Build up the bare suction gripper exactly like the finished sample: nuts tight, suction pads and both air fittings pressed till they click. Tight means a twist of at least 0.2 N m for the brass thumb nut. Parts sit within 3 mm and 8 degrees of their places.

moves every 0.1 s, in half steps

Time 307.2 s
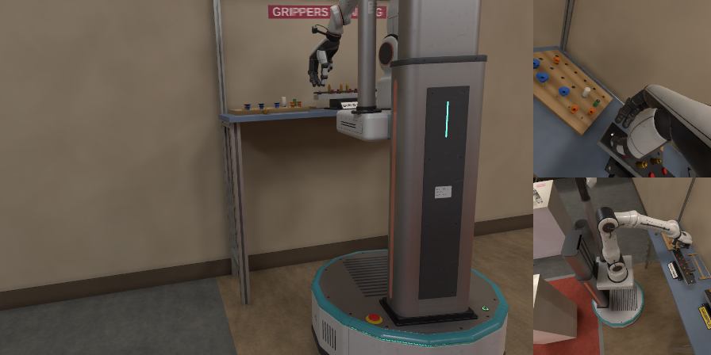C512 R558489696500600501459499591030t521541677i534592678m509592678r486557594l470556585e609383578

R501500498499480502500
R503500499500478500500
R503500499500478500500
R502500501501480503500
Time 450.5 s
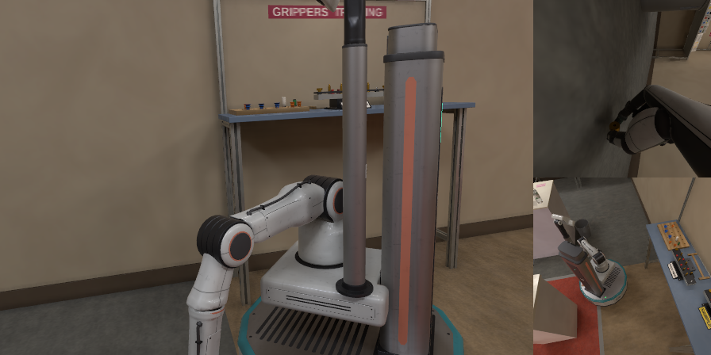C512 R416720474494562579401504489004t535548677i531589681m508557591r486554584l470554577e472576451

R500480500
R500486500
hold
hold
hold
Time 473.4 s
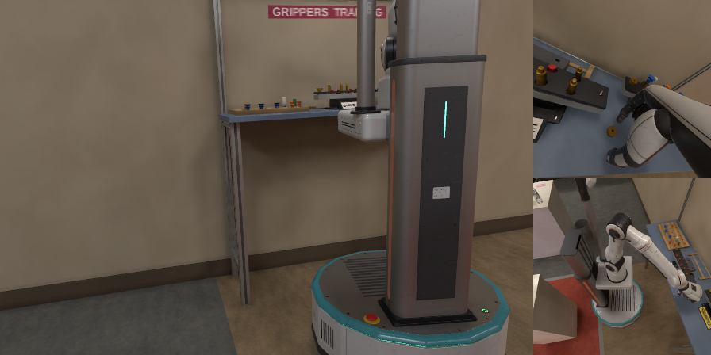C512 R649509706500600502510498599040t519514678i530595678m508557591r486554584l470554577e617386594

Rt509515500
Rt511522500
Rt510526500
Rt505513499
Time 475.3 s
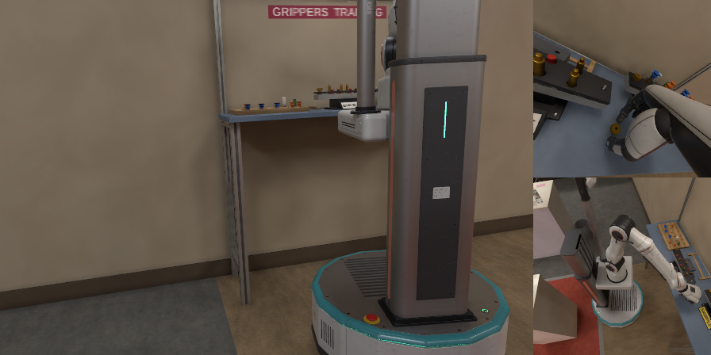C512 R649515706500600502510498599017t531537677i530594678m508557591r486554584l470554577e618386597

Rt504516500i500493500
Ri499493500
Ri499493500
hold
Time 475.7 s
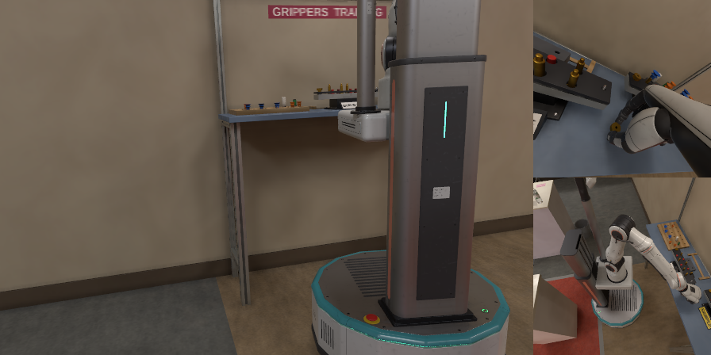C512 R649514706500600502510498599004t534547678i530589680m508557591r486554584l470554577e618386597

Ri500492500
Rt500505499
Ri501491499
Rt499506499i500488497
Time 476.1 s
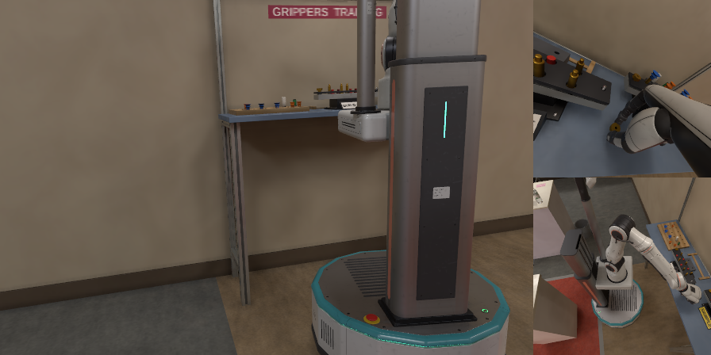C512 R649514706500600502510498599005t534546678i531588681m508557591r486554584l470554577e618386597

hold
hold
R496484498
R494462499500496500500
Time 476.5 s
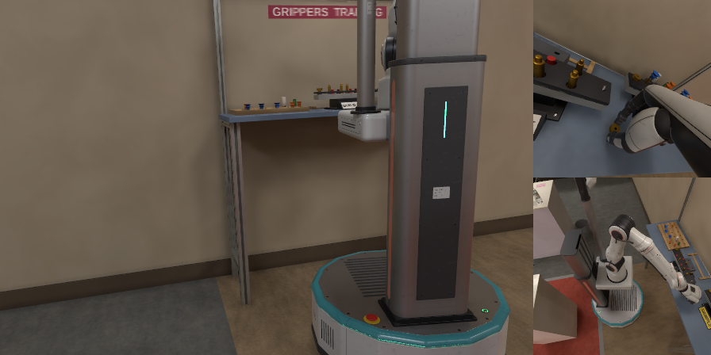C512 R649513706500600502510498599005t533545679i532586681m508557591r486554584l470554577e618386596

R488432505500488500500
R479418509500480500500
R470424514500472500500
R462438516499466502500
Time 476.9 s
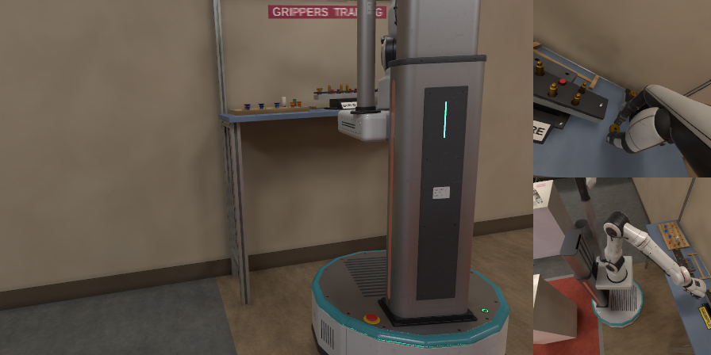C512 R645498708501600502496498600005t533544679i532586681m508557591r486554584l470554577e615385590

R461444518499462502500
R460446520499462502500
R460448520499462502500
R458450519499462502500
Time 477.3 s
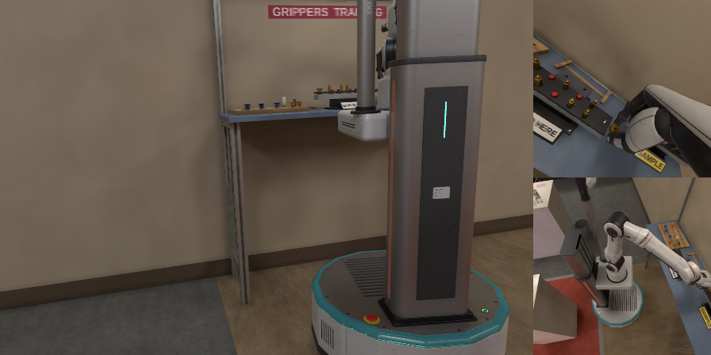C512 R636487712501600502469498595005t533544679i532586681m508557591r486554584l470554577e615385591

R462474516501466503500
R467502514501470503500
R480528508498482504500
R494534503
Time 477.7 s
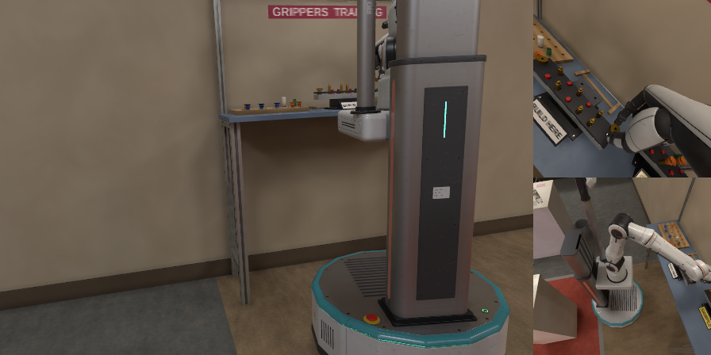C512 R629486714500600501450499587005t533544679i532586681m508557591r486554584l470554577e617386597

R498522499501498503500
R501506498
hold
hold
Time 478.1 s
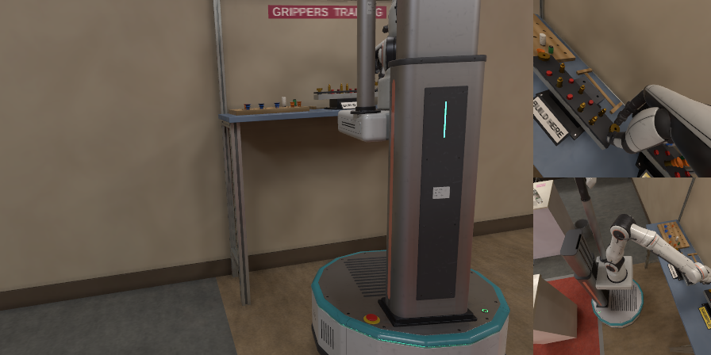C512 R629489715499600501449498586005t533544679i532586681m508557591r486554584l470554577e617387598

R501500498504500497500
R503502499506500494500
R501502498
R499502497
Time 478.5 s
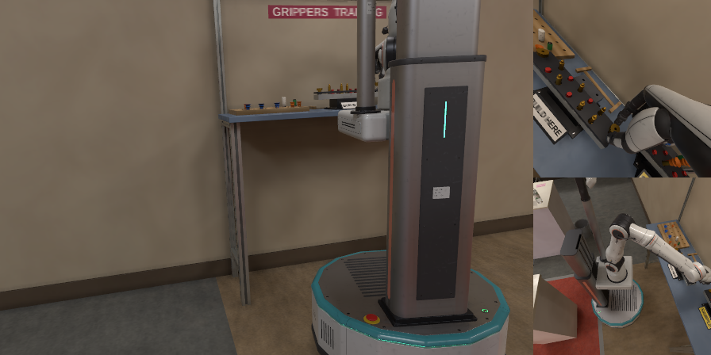C512 R629490715501600504449497586005t533544679i532586681m508557591r486554584l470554577e617386597

hold
hold
hold
R500500500
R500502500
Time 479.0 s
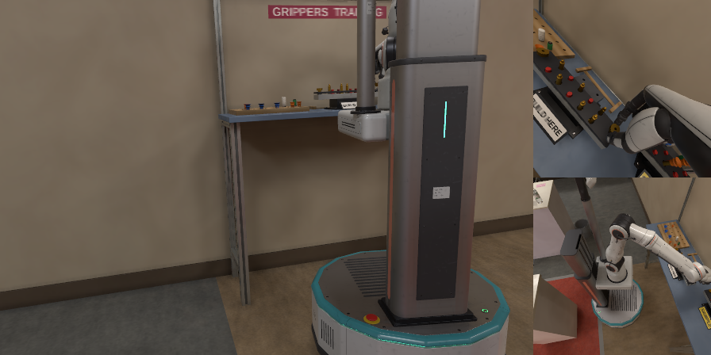C512 R629490715501600504449497586005t533544679i532586681m508557591r486554584l470554577e617386597

R500504500
R501506498
R501506498
R501504498
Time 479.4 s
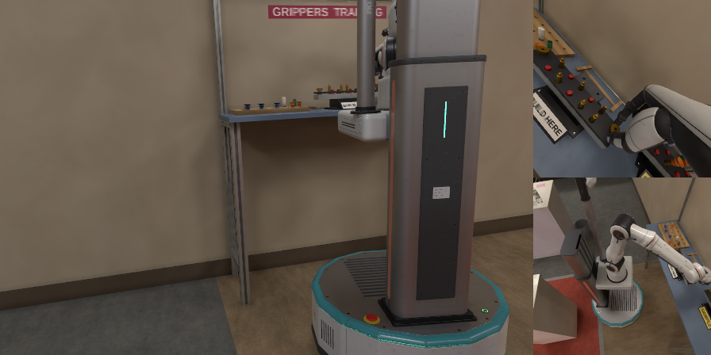C512 R629492715501600504449497586006t533544679i532586681m508557591r486554584l470554577e617386598

R499504497
R499504497
hold
R500502500
hold
R501498498
